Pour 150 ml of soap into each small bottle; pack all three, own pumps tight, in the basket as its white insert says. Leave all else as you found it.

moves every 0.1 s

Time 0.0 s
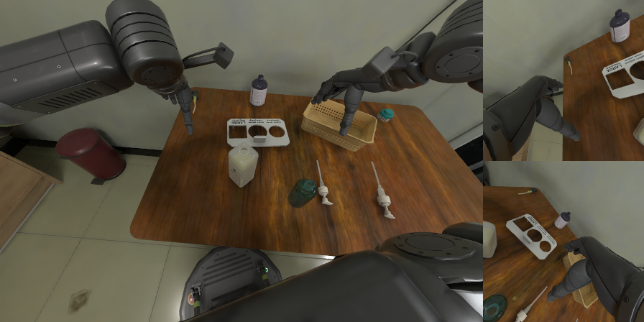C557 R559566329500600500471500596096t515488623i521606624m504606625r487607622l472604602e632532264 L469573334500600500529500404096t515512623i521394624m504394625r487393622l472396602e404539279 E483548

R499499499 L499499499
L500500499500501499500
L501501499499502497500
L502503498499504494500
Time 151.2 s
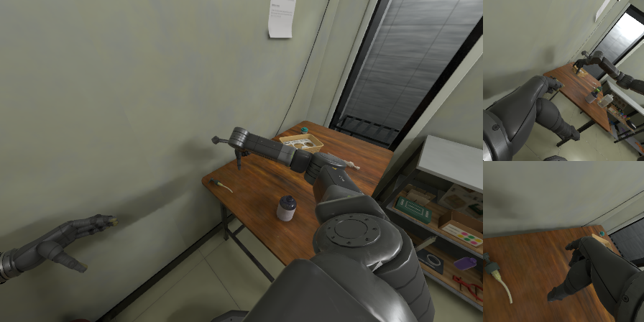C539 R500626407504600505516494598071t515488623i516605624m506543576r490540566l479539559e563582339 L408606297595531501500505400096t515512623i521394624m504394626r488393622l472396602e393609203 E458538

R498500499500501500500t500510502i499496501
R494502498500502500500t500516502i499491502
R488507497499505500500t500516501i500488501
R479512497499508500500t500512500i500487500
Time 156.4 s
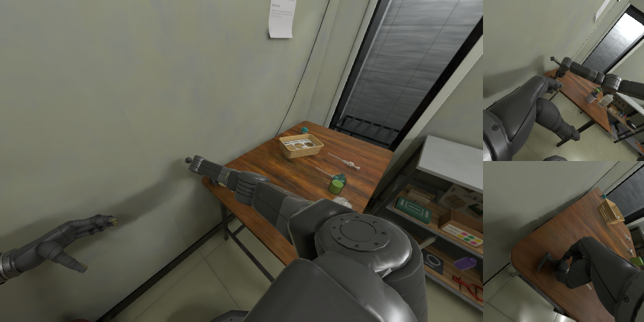C539 R468663404504600497558500582010t515530624i515566625m506544568r491540560l479539554e509595332 L408606297595531501500505400096t515512623i521394624m504394626r488393622l472396602e394609203 E458538

hold
Rm500500497r500501498l500501498
R501499500
hold
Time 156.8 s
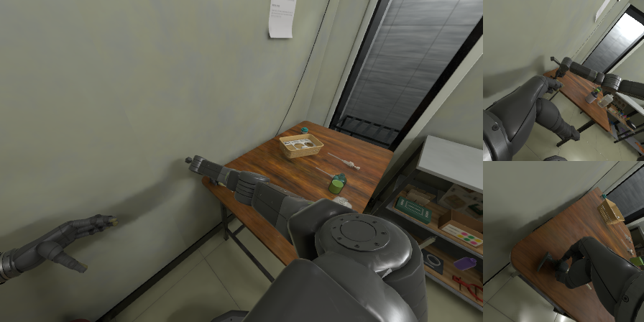C539 R468663404504600497558500582010t515530624i515566625m506544564r491540558l479540552e509595332 L408606297595531501500505400096t515512623i521394624m504394626r488393622l472396602e394609203 E458538

Rm500501498r499501499l500501499
hold
hold
R501496499r500501499l500501499
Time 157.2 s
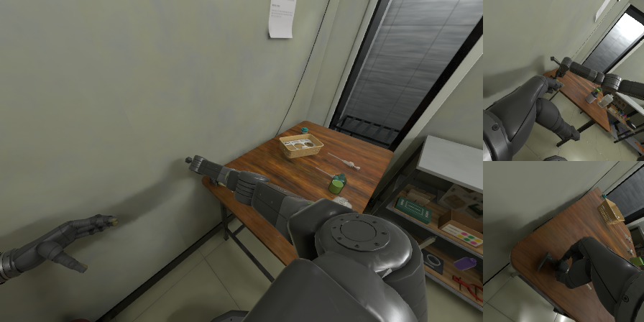C539 R468663404504600497558500582011t515530624i515566625m506545563r490541557l478541551e509595332 L408606297595531501500505400096t515512623i521394624m504394626r488393622l472396602e394609203 E458538

R501493499
R501487499
R501482499r500502499
R500475499e509492508
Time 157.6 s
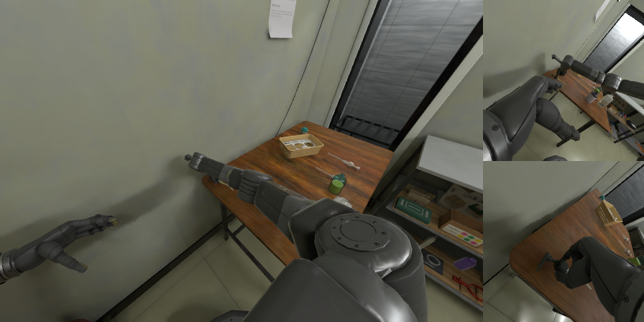C539 R468658404504600497558500582011t515530624i515566625m506545563r490543556l478542550e511594333 L408606297595531501500505400096t515512623i521394624m504394626r488393622l472396602e394609203 E458538

R500470499
R501463499
R501458499
R500453499
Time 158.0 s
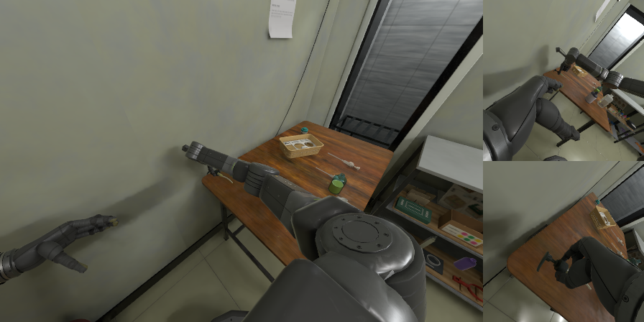C539 R468643404504600497558500582011t515530624i515566625m506545563r490543555l478542550e516590337 L408606297595531501500505400096t515512623i521394624m504394626r488393622l472396602e394609203 E458538

R500452499
R500455499
R501460499
R500471499
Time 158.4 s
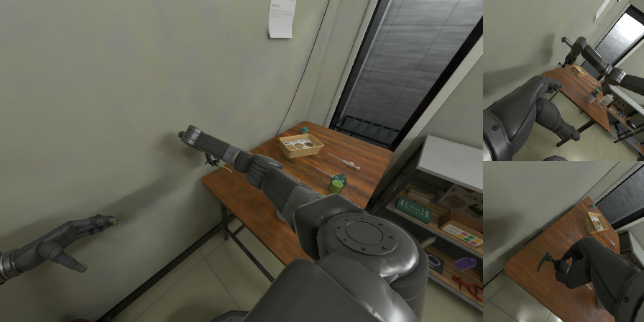C539 R468626404504600497558500582011t515530624i515566625m506545563r490543555l478542550e518585340 L408606297595531501500505400096t515512623i521394624m504394626r488393622l472396602e394609203 E458538

R501481499
R501491499
hold
hold
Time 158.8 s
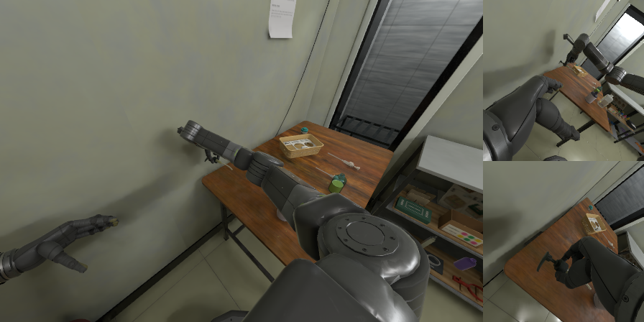C539 R468623404504600497558500582011t515530624i515566625m506545563r490543555l478542550e518583341 L408606297595531501500505400096t515512623i521394624m504394626r488393622l472396602e394609203 E458538

hold
hold
B497499500
B489496500
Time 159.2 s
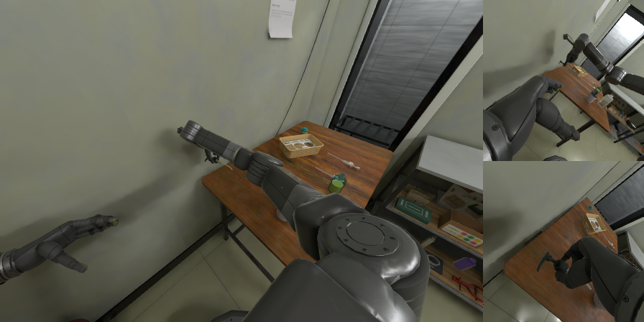C539 R469623404505600497558500582011t515530624i515566625m506545563r490543555l478542550e518583341 L408607297595531501500505400096t515512623i521394624m504394626r488393622l472396602e394609203 E458538

R501498499 B478491500
B466485500
Rt501519493 B455481499
B446477499
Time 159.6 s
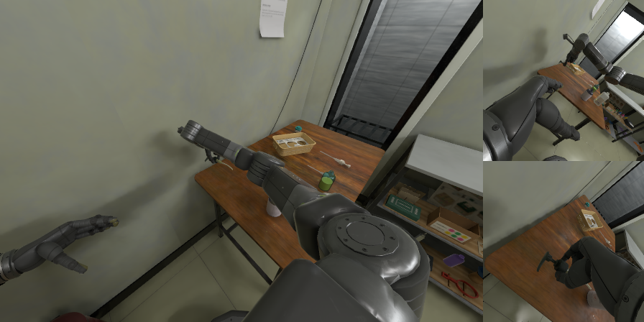C539 R475621404505600497557500582011t515530624i515566625m506545563r490543555l478542550e523581343 L415604297595531502500505400096t515512623i521394624m504394626r488393622l472396602e399608204 E458538

B440475499
B438474500
B437475500
B440475499
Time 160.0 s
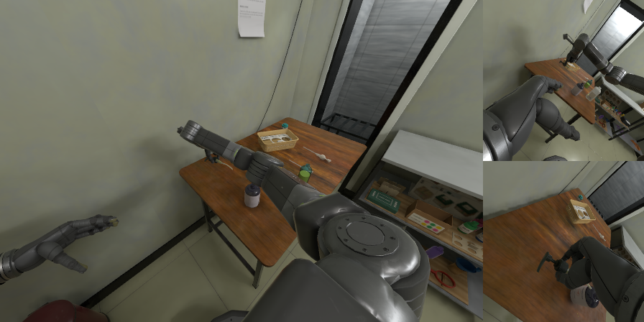C539 R471624404504600497557500582011t515530624i515566625m506545563r490543555l478542550e518584343 L412607297595532502500505400096t515512623i521394624m504394626r488393622l472396602e394610204 E458538

B445477499
B452480499
B460484500
B470488500
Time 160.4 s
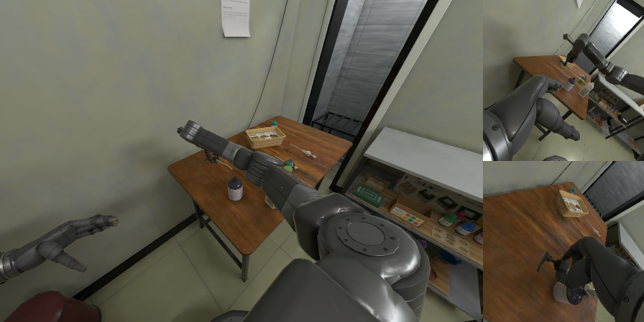C538 R471622409504600497557500582011t515530624i515566625m506545563r490543555l478542550e519582346 L412605301595532502500505400096t515512623i521394624m504394626r488393622l472396602e395608209 E458538

B483492500
B493495500
B497492500
B494483500
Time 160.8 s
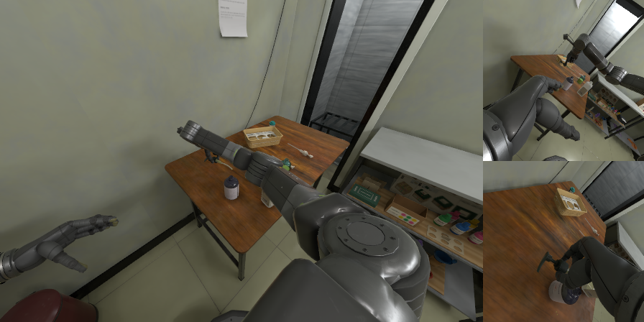C539 R470624405505600497557500582011t515530624i515566625m506545563r490543555l478542550e520584342 L410608298595531502500505400096t515512623i521394624m504394626r488393622l472396602e396611204 E458538

B488470500
B482459499
B479451499
B476444499
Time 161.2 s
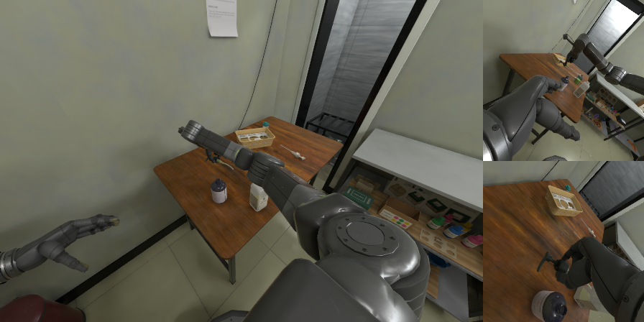C539 R473622402504600497558500582011t515530624i515566625m506545563r490543555l478542550e520583338 L413606295595532501500505400096t515512623i521394624m504394626r488393622l472396602e395609200 E458538

B475439500
B474437500
B474436500
B474437499
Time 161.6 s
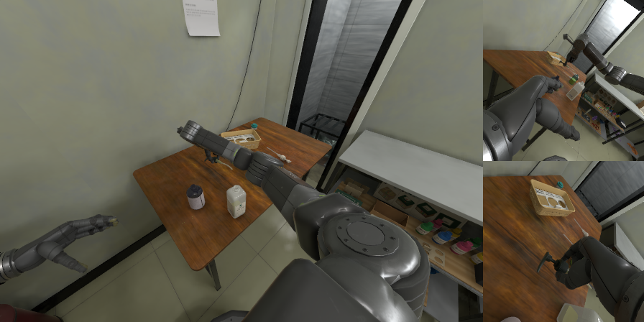C539 R473628404504600497557500582011t515530624i515566625m506545563r490543555l478542550e520588340 L414611297595531502500505400096t515512623i521394624m504394626r488393622l472396602e397614202 E458538

B475440499
B477446499
B480453500
L497500498 B484462500
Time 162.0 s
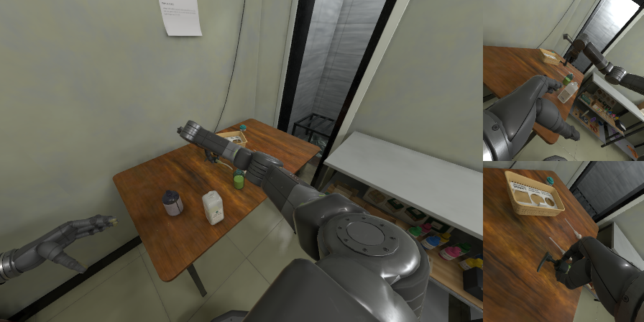C539 R471625406504600497557500582011t515530624i515566625m506545563r490543555l478542550e518585342 L411608299595532501500504400096t515512623i521394624m504394626r488393622l472396602e395611204 E458538

B489472500
R498498498 B493483500
B498492500
B503493500
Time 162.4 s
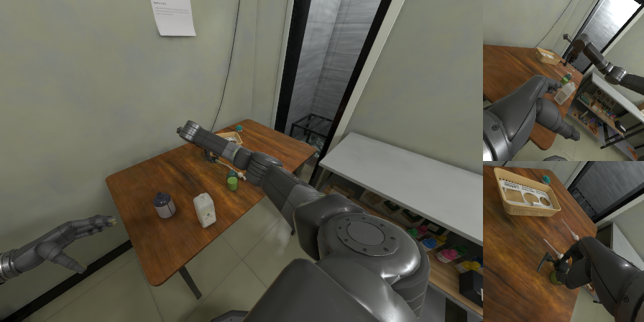C539 R468621406504600497556500583011t515530624i515566625m506545563r490543555l478542550e518581344 L410605299595531503501505400096t515512623i521394624m504394626r488393622l472396602e396608204 E458538

B508484500
B512472500
B516462500
B520453500
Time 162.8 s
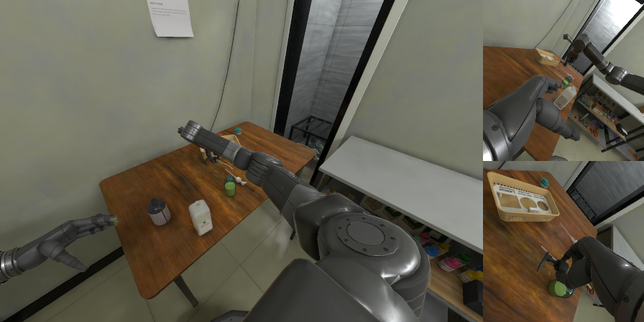C538 R471624406505600497557500582011t515530624i515566625m506545563r490543555l478542550e520584341 L411607298595531502500505400096t515512623i521394624m504394626r488393622l472396602e396610203 E458538

B523445500
B525440500
B527437500
B528436500
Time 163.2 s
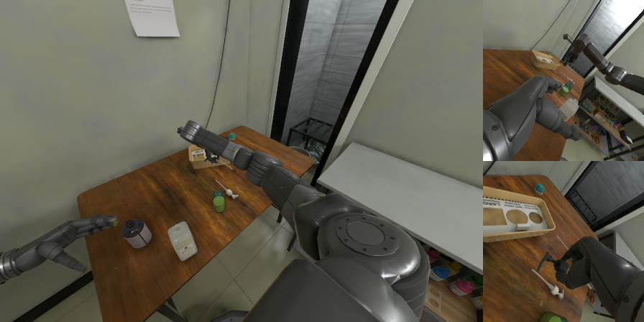C539 R470623409504600497557500582011t515530624i515566625m506545563r490543555l478542550e518583343 L410607301595531502500505400096t515512623i521394624m504394626r488393622l472396602e395609205 E458538

B528436500
B527439500
B525442500
B522450500
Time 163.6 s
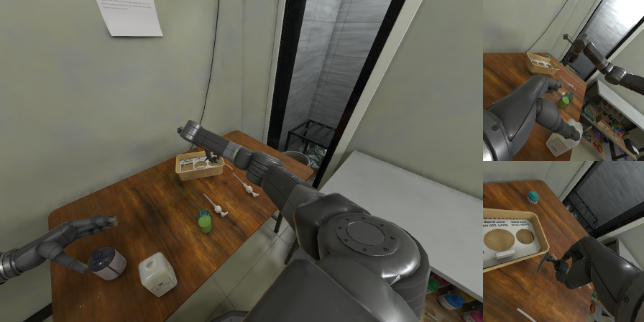C540 R476626407504600497558500582011t515530624i515566625m506545563r490543555l478542550e524586340 L415609299595531501500504400096t515512623i521394624m504394626r488393622l472396602e400612202 E458538

Rt502518495i504479493 B518457500
B515466500
B510475500
B506487500
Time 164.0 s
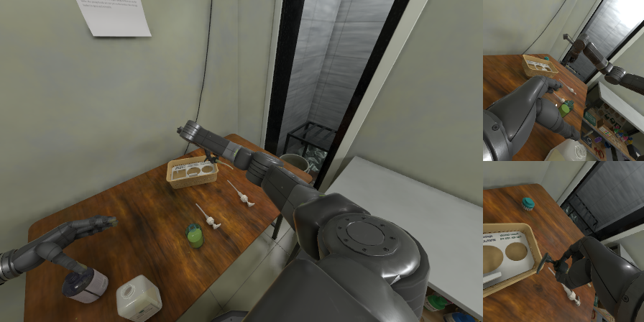C539 R469625404504600497557500582011t515529624i517566625m506545563r490543555l478542550e518585340 L409608297595531502500504400096t515512623i521394624m504394626r488393622l472396602e394611201 E458538

Rt503520494i502481493
hold
hold
hold
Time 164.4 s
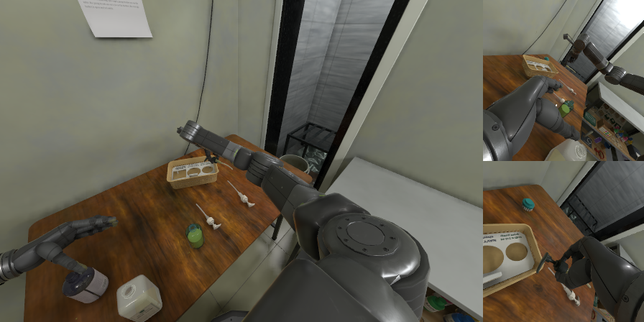C538 R469622402504600497557500582011t515529624i516565625m506545563r490543555l478542550e520582340 L410605294595531502501505400096t515512623i521394624m504394626r488393622l472396602e397608200 E458538

hold
hold
hold
hold
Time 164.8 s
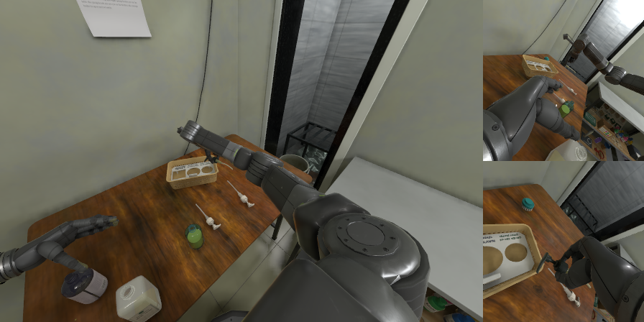C539 R469625404504600497557500582011t515529624i516565625m506545563r490543555l478542550e518585341 L409608297595531502500505400096t515512623i521394624m504394626r488393622l472396602e395611203 E458538

hold
hold
R500498496500499502500 L503496500500498501500
R500497493500497504500 L505492500500495501500
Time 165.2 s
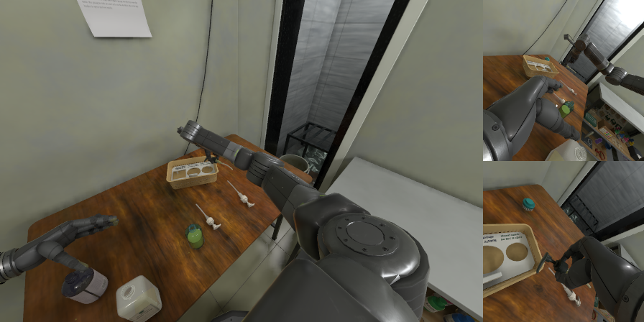C539 R469624403503600497557501582011t515529624i516565625m506545563r490543555l478542550e519585341 L410607297595532503502504400096t515512623i521394624m504394626r488393622l472396602e395611203 E458538

R500496488499495507500 L509486501500491502500
R500494483498493510500 L512481501500488503500
R500494478498491513500 L517476502501485504500
R500493475498490515500 L519473502501482505500
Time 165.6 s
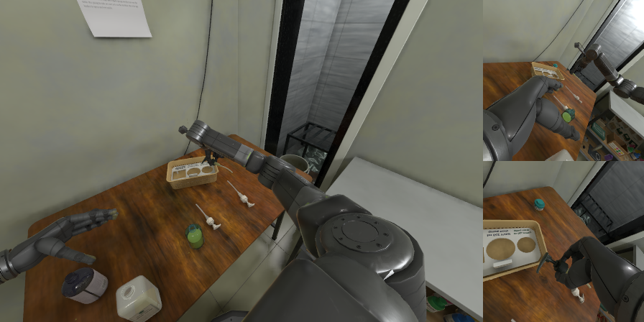C539 R468623396489599495547510588011t515529624i516565625m506545563r490543555l478542550e529589342 L415600299591536520519505402096t515512623i521394624m504394626r488393622l472396602e395612196 E458538

R500493474498489516500 L522472503501481505500
R499492474498489516500 L523472504500481504500
R499493474497489517500 L529475506500481501500
R499494475497489516500 L534478508501482499500
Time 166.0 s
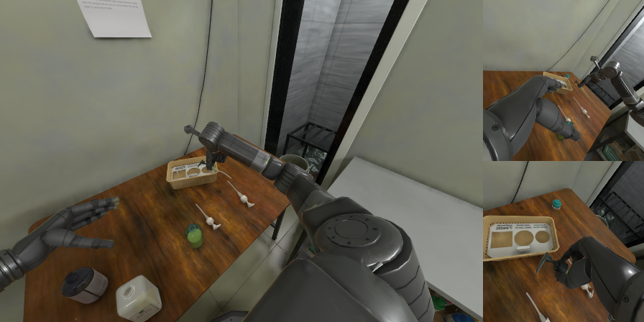C539 R471621388468594488530522593011t515529624i516565625m506545563r490543555l478542550e547595341 L428591304581540543544507410096t515512623i521394624m504394626r488393622l472396602e396611192 E458538

R499494475497489516500 L541482511501482496500
R498493475498489516500 L545484513500482494500e529529531
R498493475498489516500 L547486513500481493500e542535543
R499494474498489516500t504521494e531505490 L548487513500481493500
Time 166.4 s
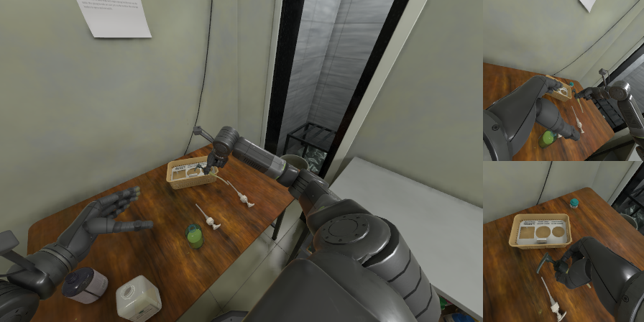C539 R469619378450584480510528595011t515529624i516565625m506545563r490543555l478542550e558599338 L446585310571534562565503424096t515512623i521394624m504394626r488393622l472396602e406620203 E458538

R499494474497489516500 L546489513499481493500e551526550
R498494474497489516500 L542493512499482494500e542514545
R497494474498489516500 L533504508498483496500e530507529
R496495474498489516500 L523517503498484498500e523507512
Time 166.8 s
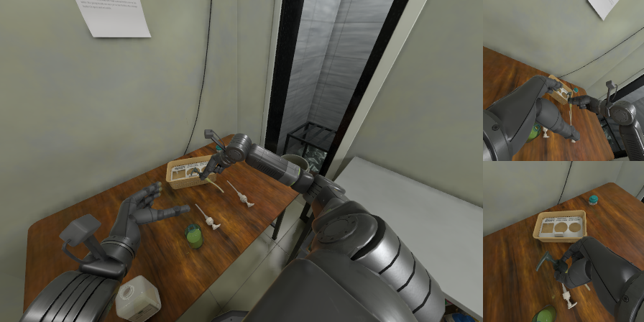C539 R467616367437571469488531594011t517529624i516566625m506545563r490543555l478542550e569601333 L461584315556531577581496442096t515512623i521394624m504394626r488393622l472396602e423627219 E458538

R496493474498489517500 L511532498498486499500e520512490
R496494474497489516500 L502544494498488501500e519517473
R497494474498489516500t501520493 L496552492497489502500e519517462
R496495475498489516500 L494555491497489503500e519515461
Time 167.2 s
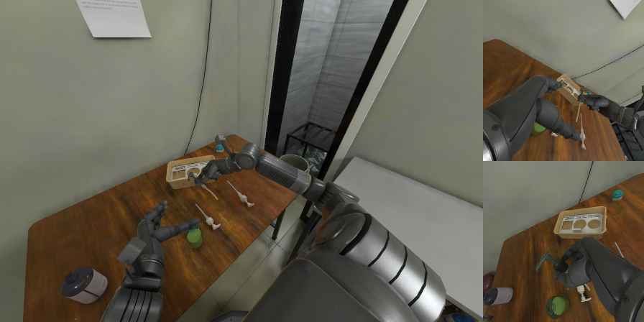C539 R466613356429555456467529590011t517529624i516566625m506545563r490543555l478542550e577603327 L462602313542534584590495457096t515512623i521394624m504394626r488393622l472396602e431633211 E458538

R496495475498489517500 L494556491497489503500e518512462
R496496475497489516500 L494555491497489503500e518509466
R496495475498489516500 L494555492497489503500e519507470
R495495475498489516500 L494554492497489503500e520505474
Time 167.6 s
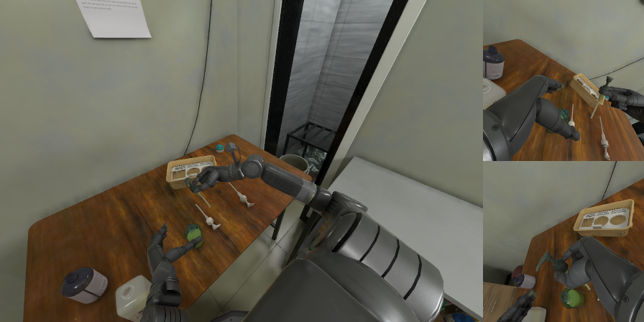C539 R464611346426537444448521583011t517529624i516566625m506545563r490543555l478542550e581607321 L459625310527539588596498471096t515512623i521394624m504394626r488393622l472396602e438637197 E458538

R495495475498489516500 L495550493498490503500e518504480
R495495476497489516500 L496541494498492502500e515503486
R494496476497489516500 L496531495498494501500e511502492
R494496475498489516500 L497520497499495500500e508501496
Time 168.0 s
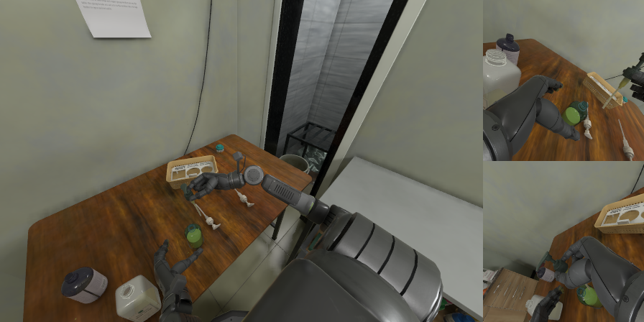C539 R462608336429518432433511573011t517529624i516566625m506545563r490543555l478542550e580615314 L457640308517542589598500481096t515512623i521394624m504394626r488393622l472396602e444638190 E458538

R494495477499490515500 L498510499e504500499
R495496481499491512500 Le502500500
R496497486499493509500 L498500500499500500500
R497498492499496505500
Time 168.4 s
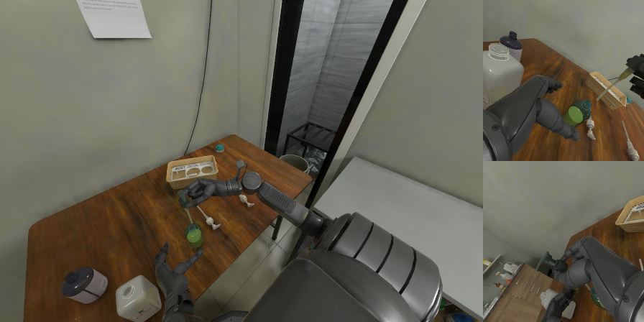C539 R461607329435506424424500565011t517529624i516566625m506545563r490543555l478542550e574623307 L457642308516542589599500483096t515512623i521394624m504394626r488393622l472396602e445638190 E458538

R498499496499498503500
hold
hold
hold
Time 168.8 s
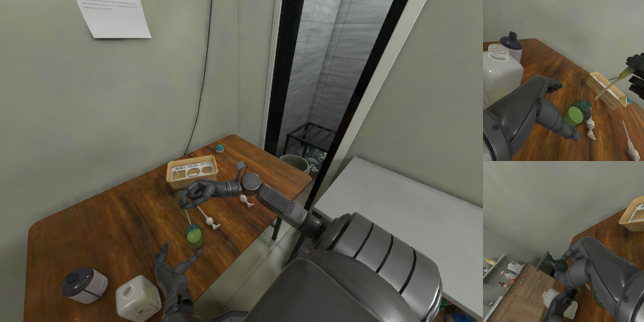C539 R461607328436505424423499564011t517529624i516566625m506545563r490543555l478542550e573624306 L457642308516543589599500483096t515512623i521394624m504394626r488393622l472396602e445638190 E458538

hold
hold
hold
R497500500 L498500500
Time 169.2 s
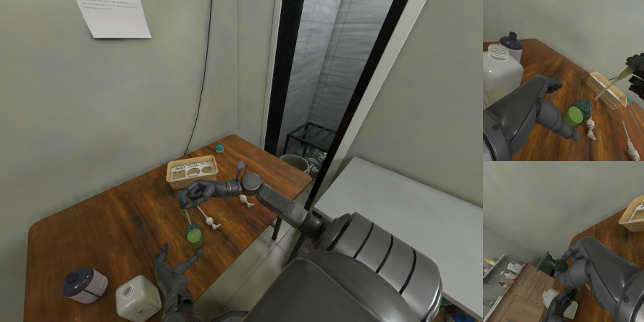C539 R461607328436505424423499564011t517529624i516566625m506545563r490543555l478542550e573624306 L457642308516542589599500483096t515512623i521394624m504394626r488393622l472396602e445638190 E458538

L497500500
hold
hold
hold
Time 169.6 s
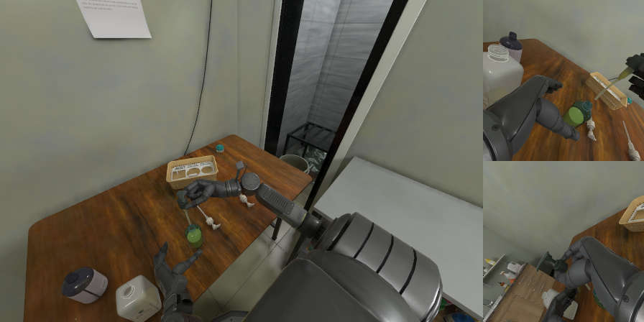C539 R461607328436505424423499564011t517529624i516566625m506545563r490543555l478542550e572624306 L456642308516542589599500483096t515512623i521394624m504394626r488393622l472396602e444638190 E458538

R499500500 L500501503
L501502506
Rt500520493 L501504511
L502507515t500492502i500503501m500503500r500503500l500502501
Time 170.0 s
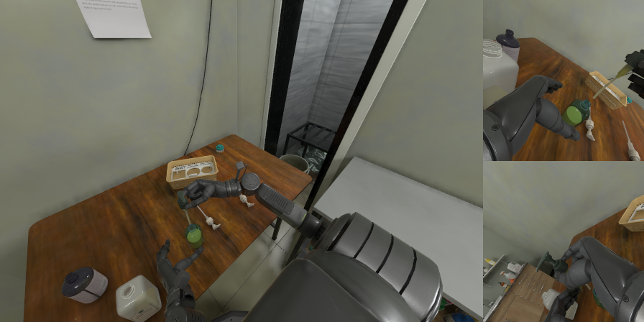C539 R461607328436505424423499564011t516529624i516566625m506545563r490543555l478542550e572624306 L457644311516543589599500483096t515512623i521394624m504394626r488393622l472396602e445639192 E458538

L502509520501500500500i500505501m500505499r500505500l500504502
L503510523t500493501m500504500l500504502
L503511525i500505500m500505500r500504500l500502501
L503511524t500497500i500502500m500501500r500505500
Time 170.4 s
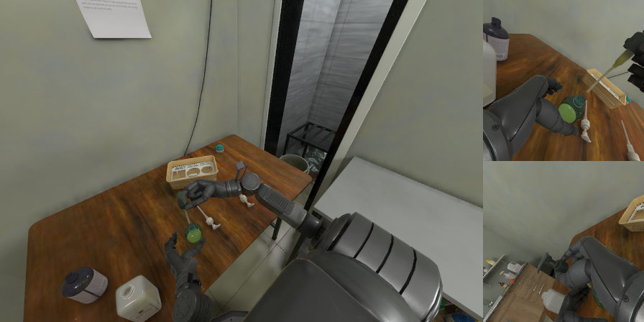C539 R461607328436505424423500564011t515529624i516566625m506545563r490543555l478542550e572624306 L459648321516542590598500483088t515504624i521401625m504400625r488399622l473403606e448639200 E458538

L502510522t500487501i500507501m500504500e503499521
Rt503520494 L502508518t500499500i500501500m500501500
L502506513t500503500m500502500
L501504508m500501500
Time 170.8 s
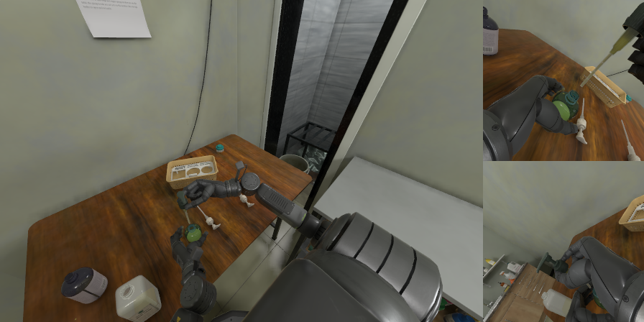C539 R461607328436505424423500564011t515529624i516566625m506545563r490543555l478542550e572624306 L460651327516542590598500483084t515502625i521403626m504402625r488402622l473403606e450638206 E458538

L500502504
hold
hold
Lt500499500i500503500m500503500r500501500l499503501
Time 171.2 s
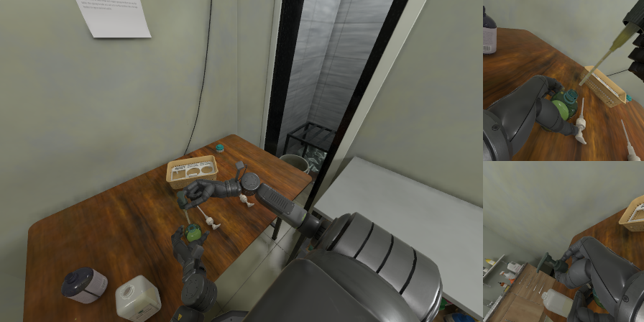C539 R461607328436505424423500564011t515529624i516566625m506545563r490543555l478542550e572624306 L460652328516542590598500483086t515504625i521403625m504402625r488402622l473403606e450638208 E458538

Lt500496500i500505500m500505500r500504500l499505502
Li500505500m500505500l500505502
Lt500497500i500505500m500505500r500504500l500506501
Lt500497500i500505500m500505500r500504500l500504500
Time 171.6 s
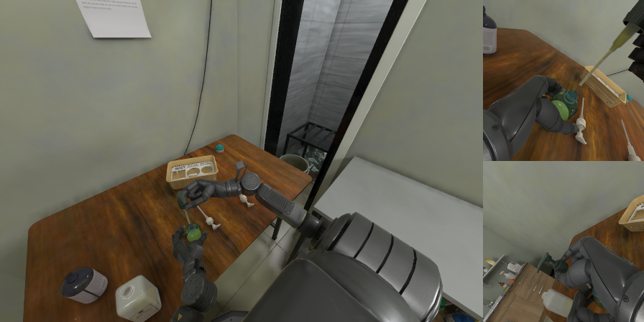C539 R461607328436505424423500564011t515529624i516566625m506545563r490543555l478542550e572624306 L460652328516542590598500483075t515499625i521410625m504409625r488407622l473414610e450638208 E458538

Lt500497500i500505500m500505500r500504500l499502500
Li500505500m500505500r500504500l499499499
Lt500497500i500505500m500505500r500504500l499497498
Li500505500m500505500r500504500l499497498
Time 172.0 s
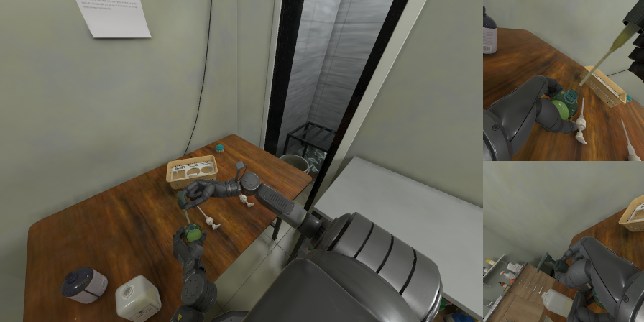C539 R461607328436505424423500564011t515529624i516566625m506545563r490543555l478542550e572624306 L460652328516542590598500483065t515496625i521416625m504415625r488412622l474418611e450638208 E458538

Lt500497500i500505500m500505500r500504500l499492498
Lt500497500i500505500m500505500r500504500
Li500505500m500505500r500505500
Lt500497500i500505500m500499500r500505500
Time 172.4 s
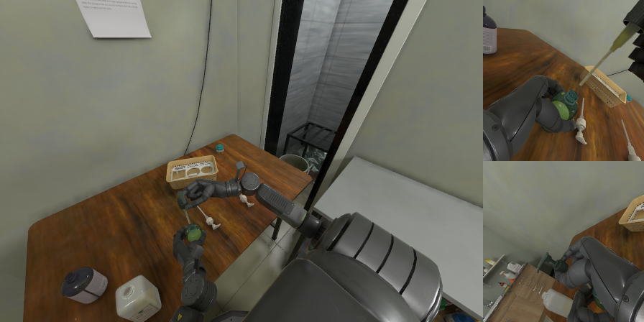C539 R461607328436505424423500564011t515529624i516566625m506545563r490543555l478542550e572624306 L460652328516542590599500483057t515493625i521422625m504420625r488417622l472410609e450638208 E458538

Rt504520494 Lt500497500i500505500r500505500
Lt500496500i500505500r500505500
Lt500495500i500503500m500503500r500507500
Lt501484499i500508499m500507499r500502499
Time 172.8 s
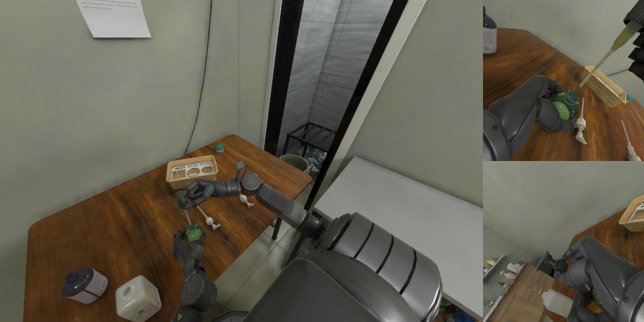C539 R461607328436505424423500564011t517529624i516566625m506545563r490543555l478542550e572624306 L460652328516542590598500483055t515492625i521425626m504419625r488422622l472410609e450638208 E458538

Lt501472496i500512497m500509498r500504499l500501500
Lt501471495i500514497m500507498
Lt501470494i500517496m500510498l500501500
Li499518496m500511498l500502501
